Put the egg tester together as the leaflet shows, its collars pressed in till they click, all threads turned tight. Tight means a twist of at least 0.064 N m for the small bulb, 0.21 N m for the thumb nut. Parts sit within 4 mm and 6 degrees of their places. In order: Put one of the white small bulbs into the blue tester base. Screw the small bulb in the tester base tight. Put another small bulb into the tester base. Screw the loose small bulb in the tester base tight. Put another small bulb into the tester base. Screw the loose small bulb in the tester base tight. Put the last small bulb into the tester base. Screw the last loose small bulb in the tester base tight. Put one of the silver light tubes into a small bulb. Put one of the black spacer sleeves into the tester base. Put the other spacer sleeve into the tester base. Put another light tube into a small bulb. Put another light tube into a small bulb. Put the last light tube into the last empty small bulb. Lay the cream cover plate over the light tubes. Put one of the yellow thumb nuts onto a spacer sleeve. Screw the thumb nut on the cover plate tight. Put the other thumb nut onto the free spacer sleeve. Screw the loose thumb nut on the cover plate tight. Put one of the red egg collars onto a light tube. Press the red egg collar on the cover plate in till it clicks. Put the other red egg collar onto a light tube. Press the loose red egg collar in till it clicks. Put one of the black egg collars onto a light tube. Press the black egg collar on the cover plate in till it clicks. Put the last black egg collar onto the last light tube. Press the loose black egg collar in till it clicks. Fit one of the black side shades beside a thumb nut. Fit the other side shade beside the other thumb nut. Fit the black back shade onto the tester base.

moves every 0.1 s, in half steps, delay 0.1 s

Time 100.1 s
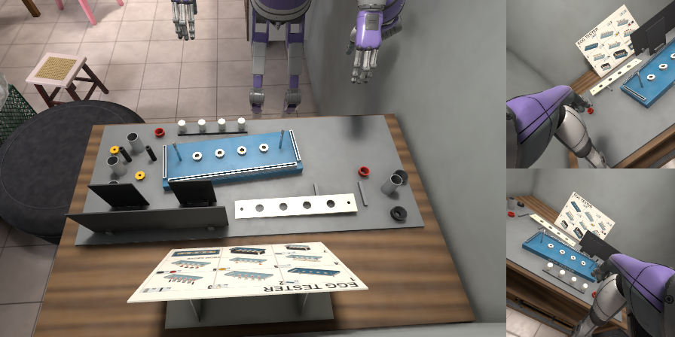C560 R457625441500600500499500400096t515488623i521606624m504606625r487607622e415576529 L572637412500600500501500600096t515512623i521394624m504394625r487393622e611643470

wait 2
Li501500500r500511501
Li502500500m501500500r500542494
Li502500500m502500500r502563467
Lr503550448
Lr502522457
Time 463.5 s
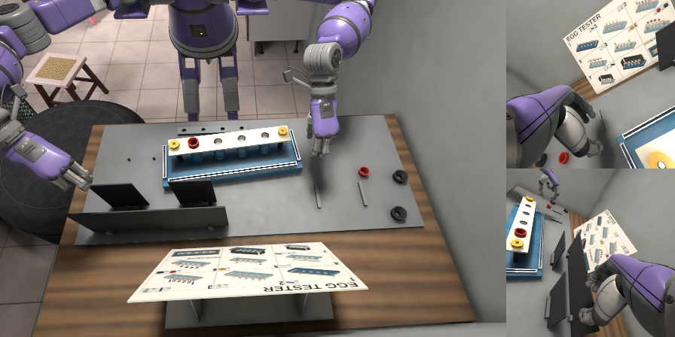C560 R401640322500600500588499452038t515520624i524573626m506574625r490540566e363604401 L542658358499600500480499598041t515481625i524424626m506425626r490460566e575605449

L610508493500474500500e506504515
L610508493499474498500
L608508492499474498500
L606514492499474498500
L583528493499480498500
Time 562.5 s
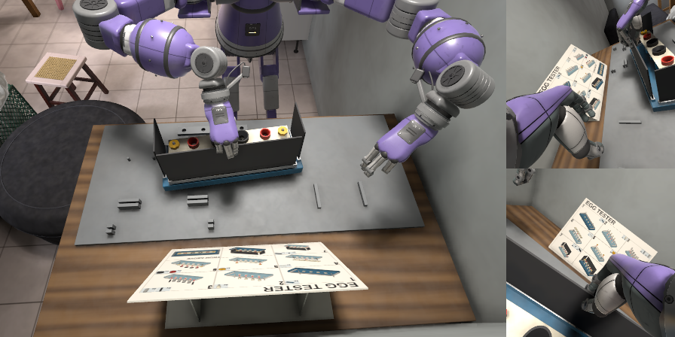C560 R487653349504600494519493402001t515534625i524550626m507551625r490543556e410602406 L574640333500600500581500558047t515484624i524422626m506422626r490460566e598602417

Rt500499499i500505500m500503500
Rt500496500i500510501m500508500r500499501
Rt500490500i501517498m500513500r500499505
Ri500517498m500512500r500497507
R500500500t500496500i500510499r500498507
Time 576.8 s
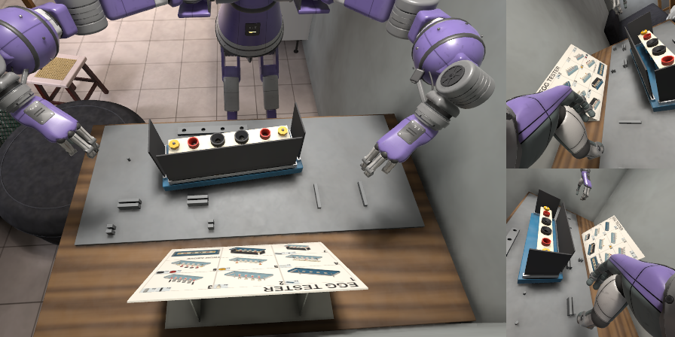C560 R400637342500600500588500452050t515514624i523579625m506580625r490541565e395603419 L574640333500600500581500558047t515484624i524422626m506422626r490460566e598602417

done
